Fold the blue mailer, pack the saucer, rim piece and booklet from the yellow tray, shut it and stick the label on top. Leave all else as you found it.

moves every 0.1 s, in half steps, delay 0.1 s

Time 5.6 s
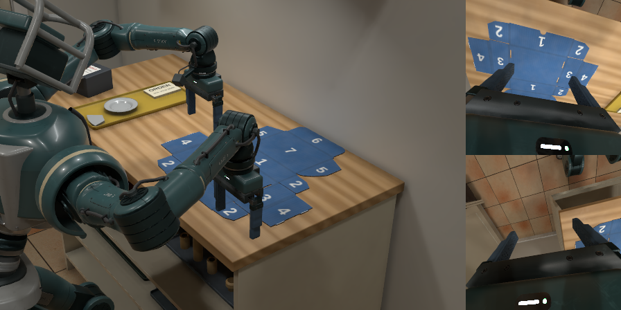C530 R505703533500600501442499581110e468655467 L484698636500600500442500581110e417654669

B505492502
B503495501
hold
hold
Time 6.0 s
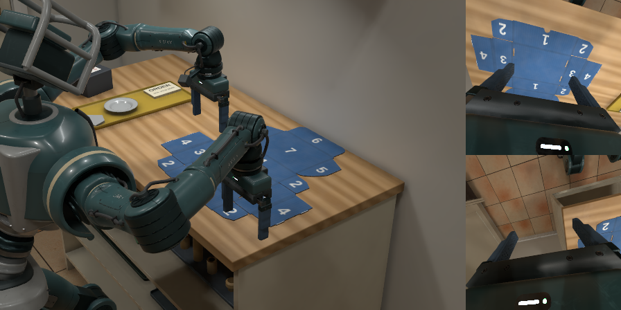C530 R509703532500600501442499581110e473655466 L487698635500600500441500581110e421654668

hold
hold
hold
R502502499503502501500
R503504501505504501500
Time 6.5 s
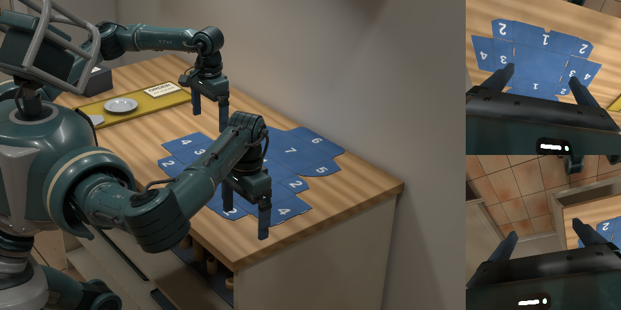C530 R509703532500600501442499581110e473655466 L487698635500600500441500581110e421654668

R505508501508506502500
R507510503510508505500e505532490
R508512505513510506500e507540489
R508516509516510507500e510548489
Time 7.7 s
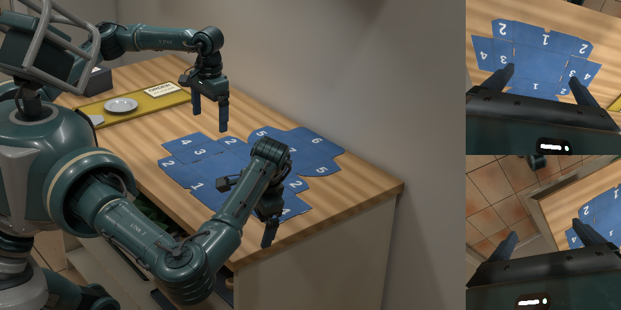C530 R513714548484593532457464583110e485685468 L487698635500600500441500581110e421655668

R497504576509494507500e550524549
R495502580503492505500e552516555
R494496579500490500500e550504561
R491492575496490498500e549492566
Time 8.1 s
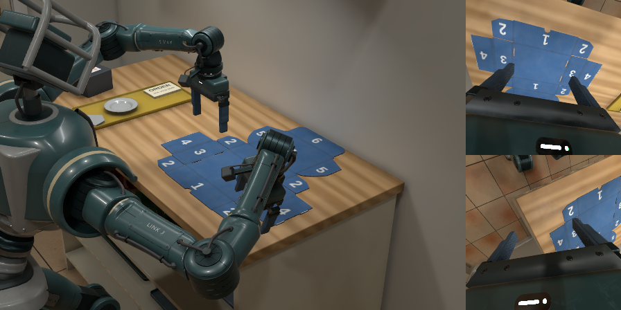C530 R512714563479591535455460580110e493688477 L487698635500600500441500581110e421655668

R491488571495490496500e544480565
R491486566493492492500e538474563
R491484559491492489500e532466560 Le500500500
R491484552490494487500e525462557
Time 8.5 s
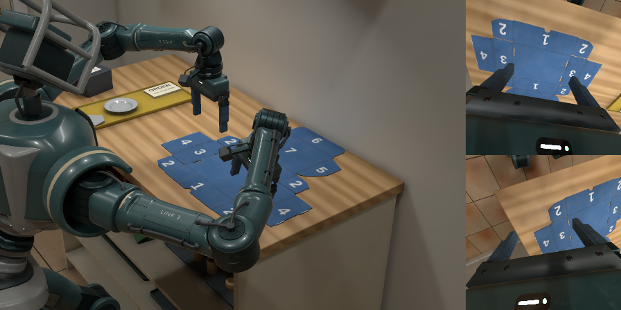C530 R511712577481594529448465578110e503685491 L487698635500600500441500581110e421654668

R495484545490496487500e518456550
R498484539490496487500e513456546
R500484531490496487500e509456541
R500486523490498487500e504460535
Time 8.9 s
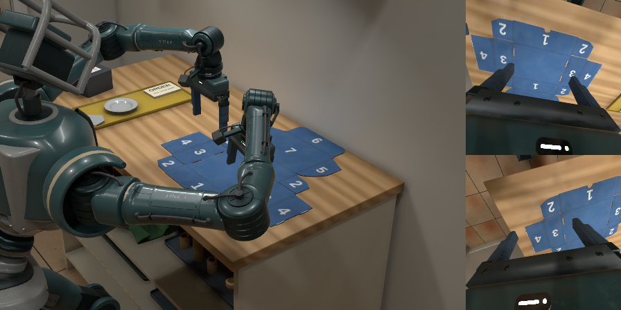C530 R510708587489597521442477578110e507676502 L487698635500600500441500581110e421654668

R501488518493500488500e502468527
R501490513494500490500e501474521
R502492511496500493500e499478514
R501496506497500495500e499486505
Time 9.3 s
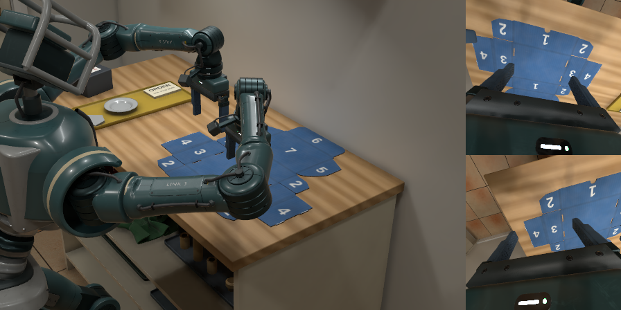C530 R510706590496599515441486579110e508669508 L487698635500600500441500581110e421654668

hold
hold
R501508518501500502488
R502518534503500501476
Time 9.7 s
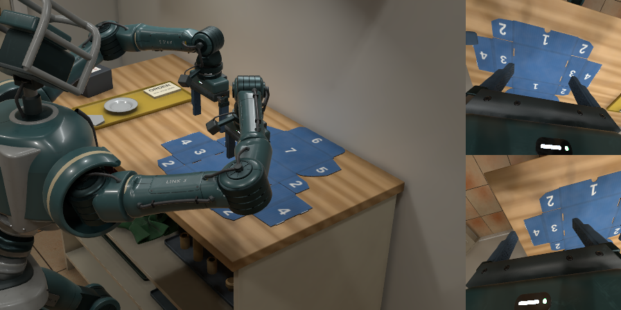C530 R510706591498599514440487579110e508667510 L487698635500600500441500581110e421655668

R502524543503500501500
R502524543503500501473
R502524543503500501500
R502526543503500501479
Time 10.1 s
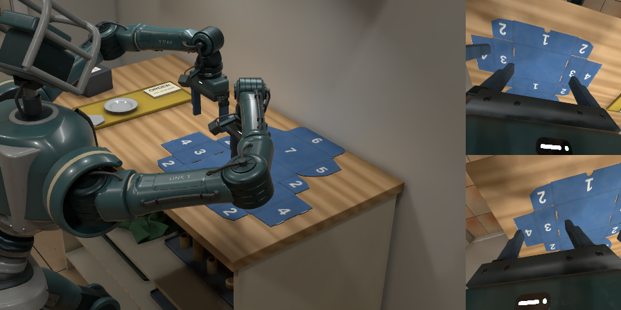C530 R510711600497599516440486579078e509668516 L487698635500600500441500581110e421655668

R503526540504500500500
R503526540504500500485
R501526541
R501526541503500501485
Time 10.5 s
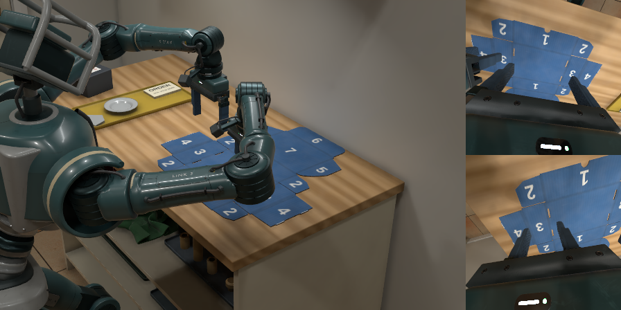C530 R511716608497598518441484579050e510670523 L487698635500600500441500581110e421655668

R503528540
R502528538503498501484
R502530538504498500500e500508531
R504530537504500500484
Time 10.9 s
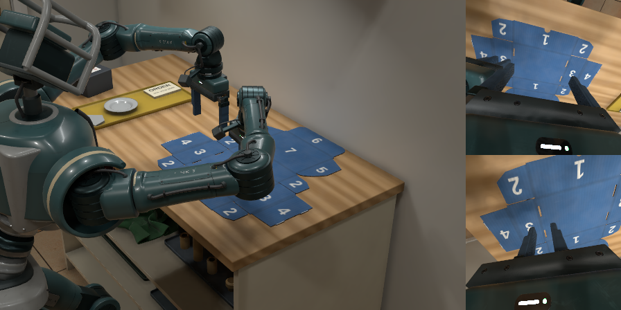C530 R512722617496598519440482578026e511673531 L487698635500600500441500581110e421655668

R503530536
R503532536503500501483
R502534534
R501538532503500501500
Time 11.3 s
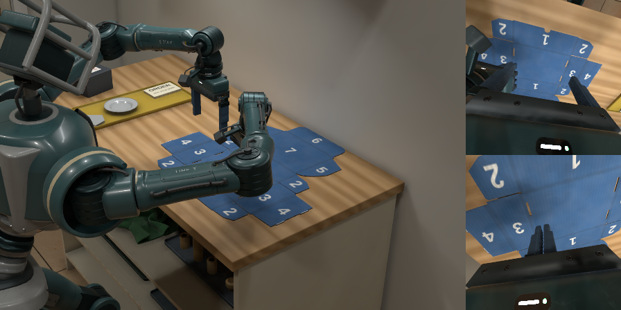C530 R512730625496598522440480578000e511677539 L487698635500600500441500581110e421655668

R501544529503500501500
R501548525
R501540518
R500528507
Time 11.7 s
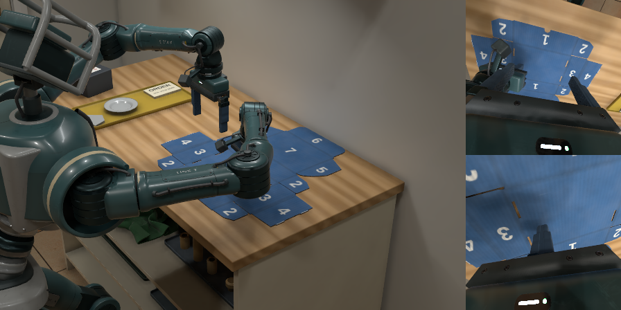C530 R513739631495597522440479578000e510682543 L487698635500600500441500581110e421655668

R501512502
R500504500
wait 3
L502500492496498500500
L511496456476486496500
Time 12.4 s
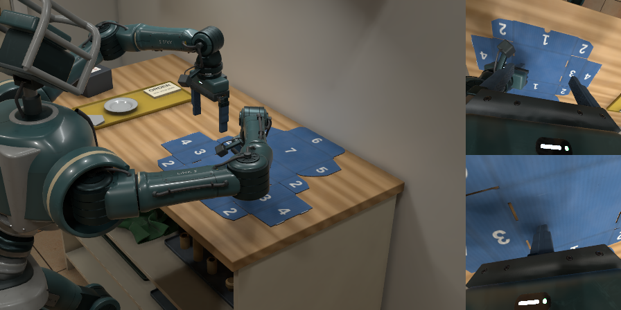C530 R513740631496597523440479578000e510682544 L487698635500600500441500581110e421655668

L521490415454470493491
L528476395439458495500
L520478428455468499500
L509488472
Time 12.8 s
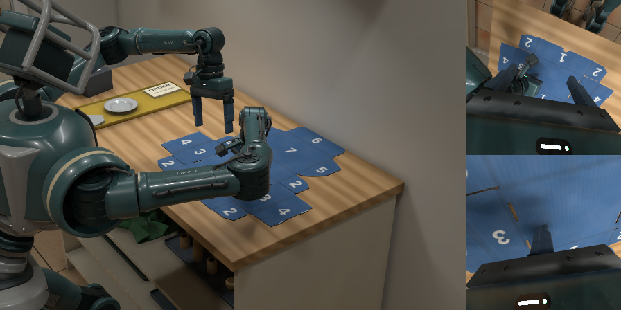C530 R513740631496597523440479577000e510682544 L491696620506596473428523565101e422659668

L501498495495498499500
L500500500
L499500503500500500500
L500500500
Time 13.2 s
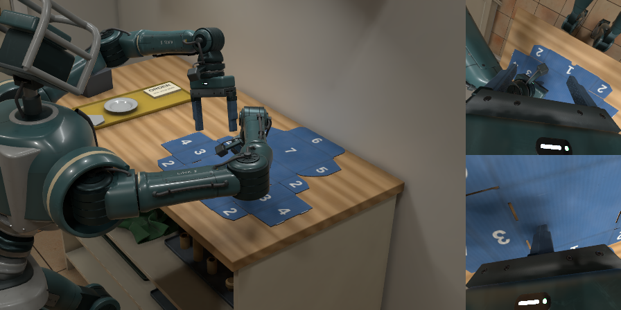C530 R513740631496597523440479577000e510682544 L492694617508593464424529559101e422660669

L499500505
L484498535499496498500
L465496570498492497497
L447496597497488495500e419506572
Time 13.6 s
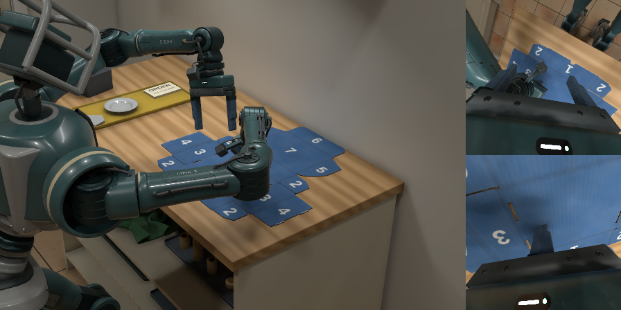C530 R513740631495597523440479577000e510682544 L490694619508593465424529558101e420660671

L435496605493486497492e404510574
L433488582481480495500e397518569
L443476546466472495496e406530557
L474448492441462496500e430536539
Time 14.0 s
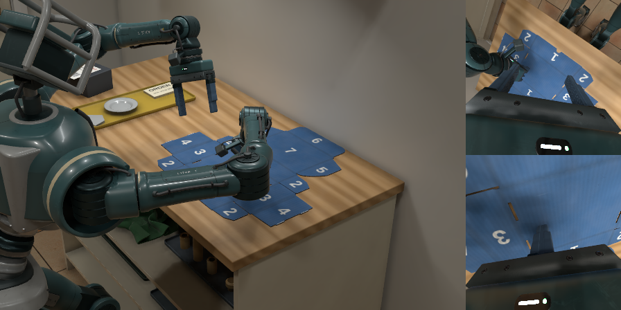C530 R513740631496597523440479578000e510682544 L476692640518589457418538543089e396665689

L506416452417452498496e453538526
L527394444407448505500e466534518
L535384461404446511497
R500504500 L544382483404446518500
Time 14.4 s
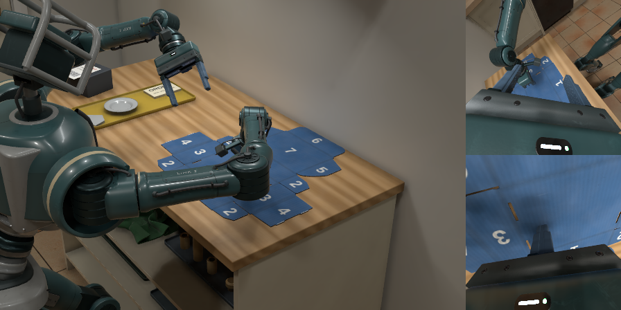C530 R513740631496597523440479578000e510682544 L477677633536559428412548495084e390670693

R500506500 L549386503405448524496
L556392523405452529500
R500506500 L558400538404454530497
R493506497 L561414554403458533500
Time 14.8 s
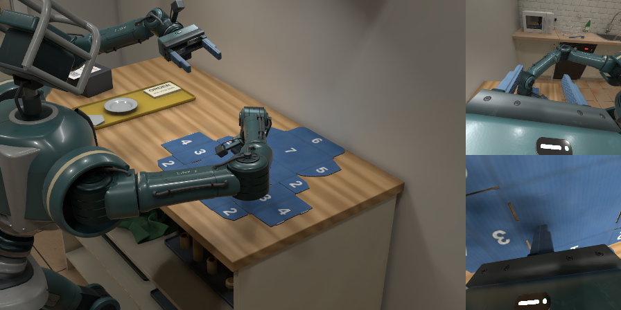C530 R513740631496597523440479577000e510682544 L488650634563509423422502437075e386674694

R489506493 L559428567404462534500
R484506489 L556440578402464535500
R483506487e502494487 L551452588401466534496e495482499
R483506487 L551468600399466530500e495472496
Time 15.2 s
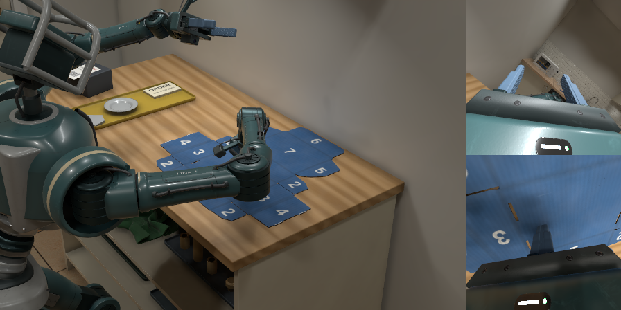C530 R511740630496597523440479577000e510682542 L500636648583481448449438440071e386671694

R486508488 L552484609399466526500e501472495
R490508492 L554504621398466521500e515486493
R494504494 L559528637392462523500
R496490498 L557552645395458519500
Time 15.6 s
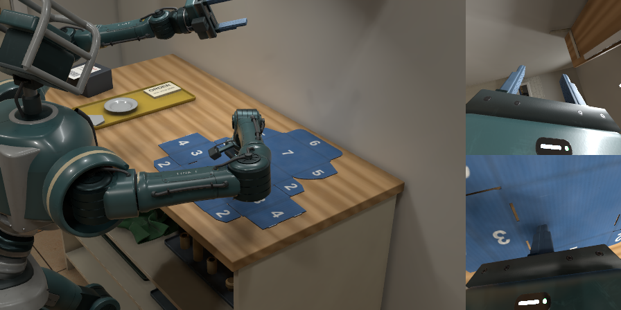C530 R509740628496597523440479577000e511681540 L509633668594473482469406482070e387668693

R501472502501500502500 L548572639401454518500
R517462520509500511500 L540600632405450517500
R534464538518498522500 L526620622409448520500
R545476552522498529500 L513640607413446522500e548518483
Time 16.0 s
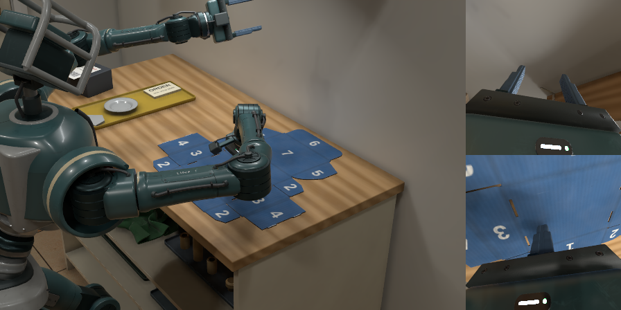C530 R509736629493597525441476577000e510680540 L519647697595490529477413544070e395670691

R551484558522498529500 L497650588415444525500e550512479
R548490553520498525500 L479662562418442531500e549518477
R541494545518500522500 L462668534418444535500e545522478
R533496536515500517500 L447664497420446541500e541520475
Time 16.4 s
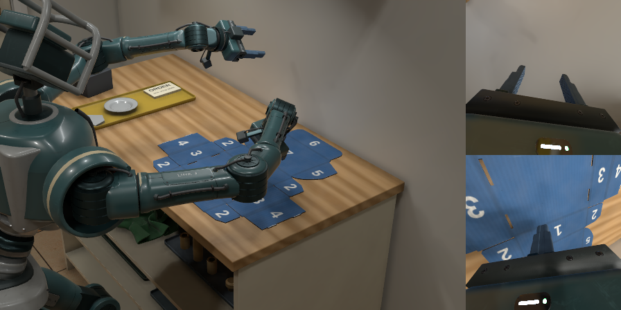C530 R520732640474588539447453570000e509686548 L519678716575534557465447577070e405674687

R525498527512500512500 L435652466422452545500e539518476
R514500515 L431628436425462545500
L433600419431470544500
L439570411439480539500
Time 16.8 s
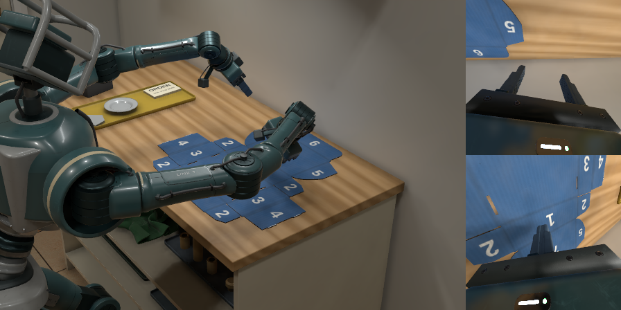C530 R525731646466582546452442566000e506689555 L505713708533586539446484582070e414680682

L445546409446488535500
R502498499500500500500 L449528412450496530500
R500498500 L454514420455500527500
L472506449473500516500
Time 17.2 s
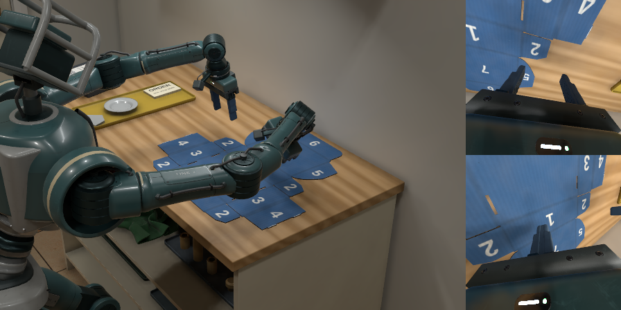C530 R525731646466582546452443566000e506689555 L495721692511599508441500581070e416683680

L491500482490500506500
L499500498
hold
R500506500 L501504502
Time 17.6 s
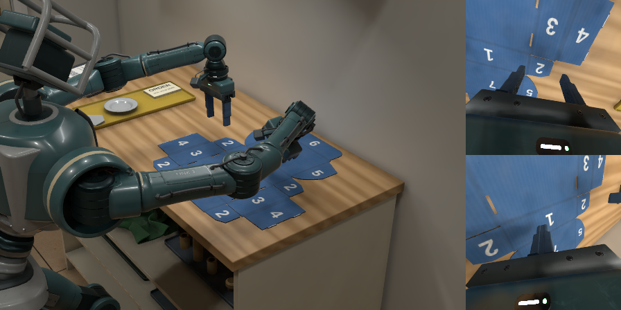C530 R525731646466582546452442566000e506689555 L491722685503600496441505580070e417684680

R503528501500502500500 L510528505500502500500
R505552504500504500500 L520552509
R505554504500504500500 L520566509500504500500e518520487
R501540502500504500500 L515564510e510520489
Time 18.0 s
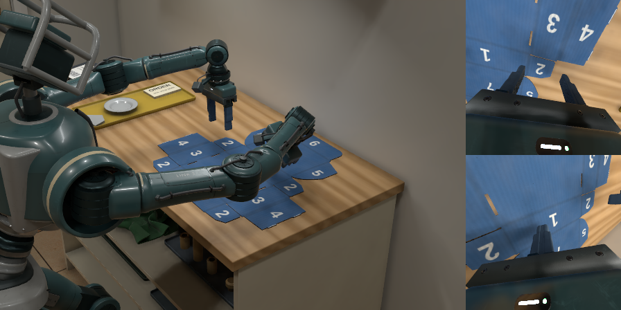C530 R525737646466582547452443567000e506691556 L493728686503600496442505581070e418686678

R500520500 L510556505
L507546503500502500500
L504536502
L503524501
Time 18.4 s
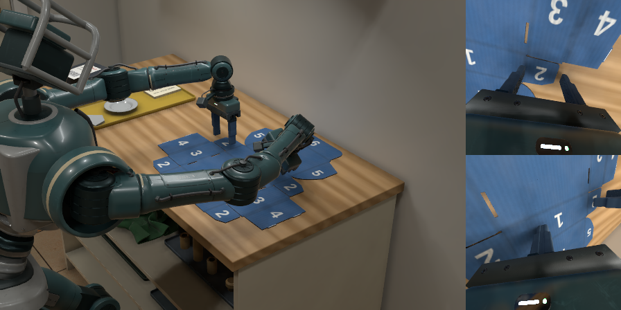C530 R526740646467581548454442567000e506693556 L495739687503600496443505582070e420690676

hold
L501506502
hold
hold
R500518500 L507504496
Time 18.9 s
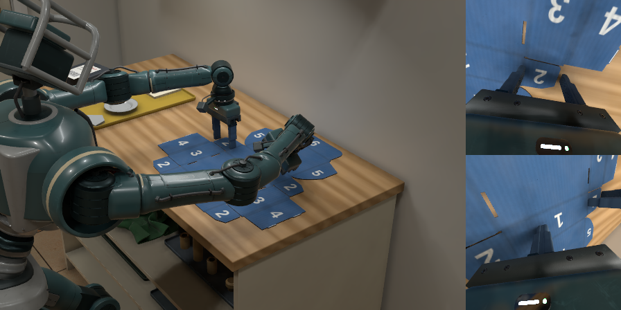C530 R526740646467581548454442567000e506693556 L495742687503600496443505582070e420691676

L514504489
L519502484
L519500484
L515500486
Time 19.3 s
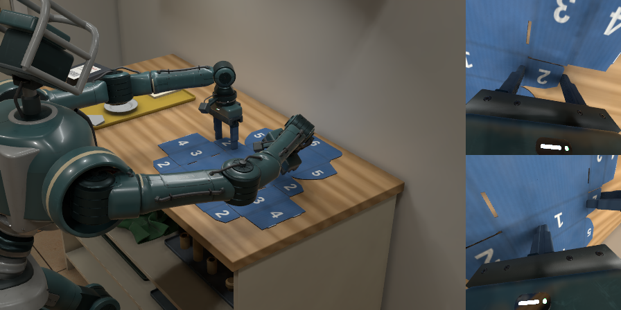C530 R526740646467581548454442567000e506693556 L497742686502600497443504582072e423691673

hold
L512492488
R497518502 L512484488
L511472487495502496500
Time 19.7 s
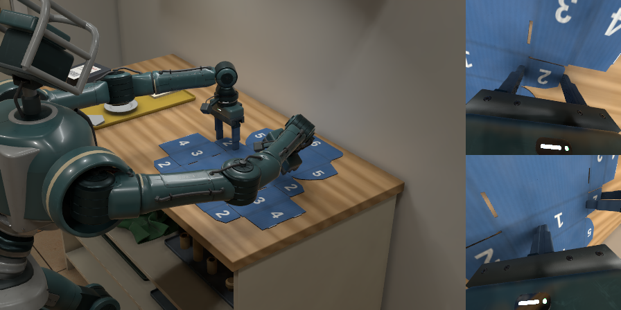C530 R526740646468582548454442567000e506693556 L497742686502600497443504582073e423691673

L511466484491502493500
L516456476490500492500
L523450468491500493500
L530452456490502495500
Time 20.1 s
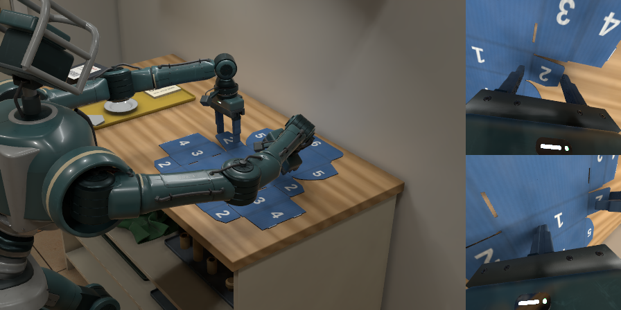C530 R526740646468582548454442567000e506693555 L498735685504600494443507582073e423688673

L536462448489502493500
L540478443488502491500
L543492439485500490500
L545510438479500489500
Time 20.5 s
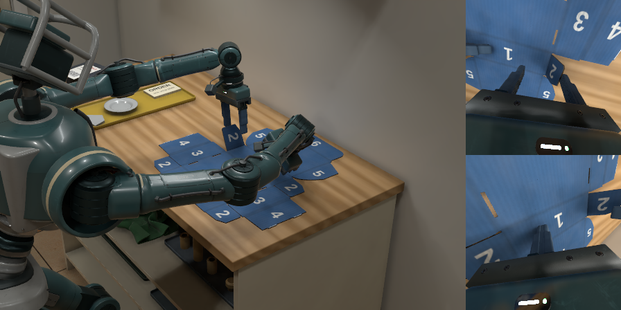C530 R526740646468582548454442567000e506693555 L504724676508599490444513582071e427683669

L543526439476500487500
L537544450474500483500e500536500
L532552460473500482500e490540511
L519544477475500482500e487542517
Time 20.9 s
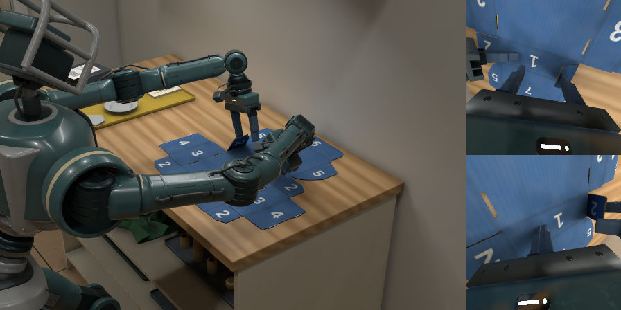C530 R526740646468581548454442567000e506693555 L513728664517595476446530579070e430687665

L508538490477500486487
L499528505
R497516499498498501510 L495520510495500496477
R504502488497498499509 L495514510499500498500
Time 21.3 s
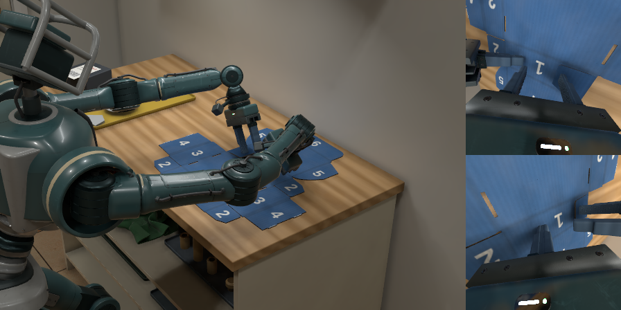C530 R526740646468581548454442567000e506693555 L515735661526589462449546573059e427694668

R517488474493500497518 L495514510500500500482
R527482460486500492500 L494516513
R524474467481500488523 L495516510500500500485
R520478472477500486500 L493518511
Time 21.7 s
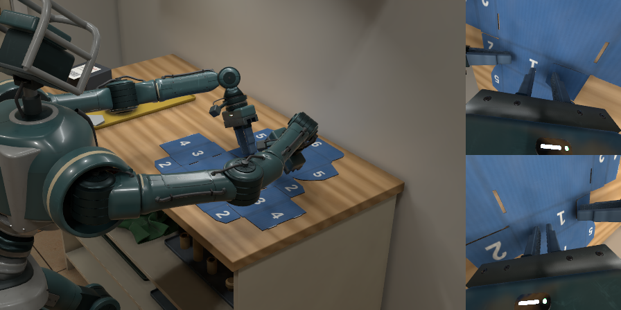C530 R529738642469584545452446569018e507691553 L513737663527589462450546573032e425696670

R522482470479500485517e501464502 L493518511
R524486467480500486500e503468501
R526488466480500486515e500468504
R526494466477500486500e497476502
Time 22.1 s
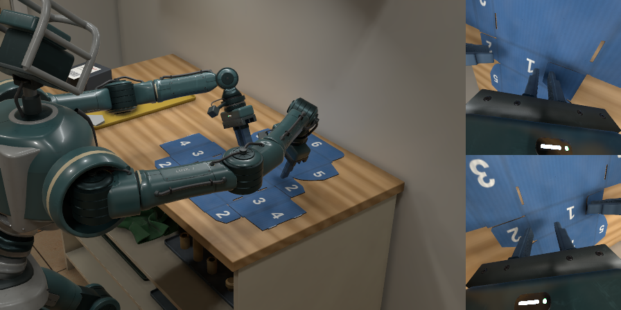C530 R533733635479592532447462576044e507684553 L513738664528588461451548573018e424697671

R526498466479500485515
R524510467480500486500 L495516508
R524522469480500486506
R521534476480500486500
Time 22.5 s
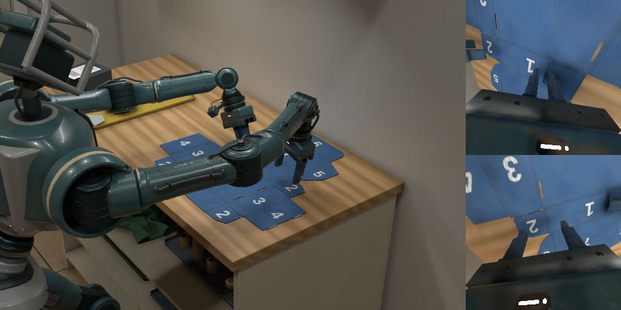C530 R539733627490598515444481581070e507680554 L512738665528588461451548573018e424697671

R515542482481500488500
R508540490489500493500
R503530498
R500516500
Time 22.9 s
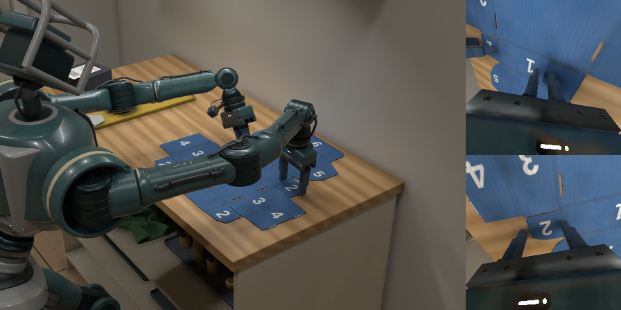C530 R541740624496600505443494582070e506682556 L512738665528588461451548573018e424697671

hold
R501508502
hold
hold
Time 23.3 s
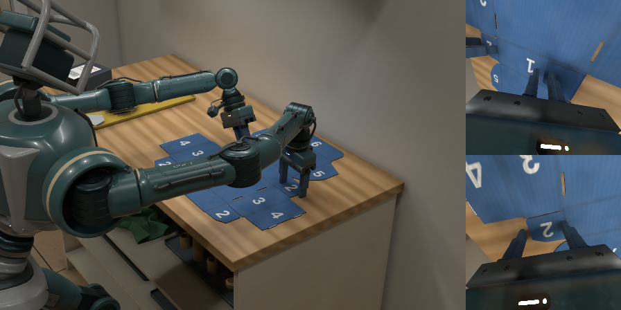C530 R541741624497600505443494582070e506683556 L512738665528588461451548573018e424697671

R495506508
R491504512
R486504520
R486502520501502502500
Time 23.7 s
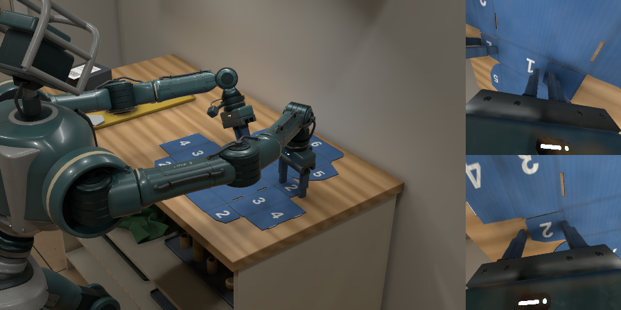C530 R540741625497600504443495582070e506683557 L512738665528588461451548573018e424697671

R490502515
R493500511
R493494509
R493486509504498502500 L500516500
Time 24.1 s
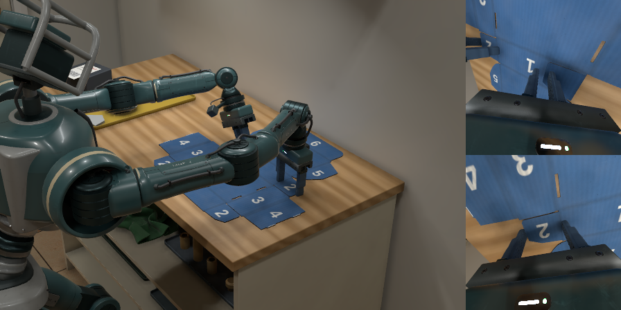C530 R540741626498600504444496583071e505683558 L512738665528588462450547573019e424697671

R495474510505498504500
R491466512506500506500
R486456520509500507500
R481450527509500507500e494474506
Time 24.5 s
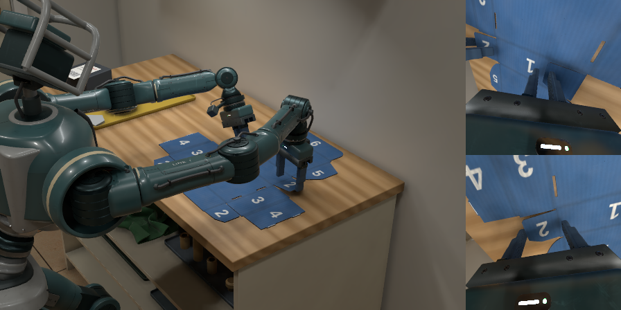C530 R539736627496600506444493583071e505680558 L512738665527588462450547573019e424697671

R474452539509498507500e489476516
R468460547509498507500e486482527
R462474558511500507500e485492533
R458488562513500511500e483500529
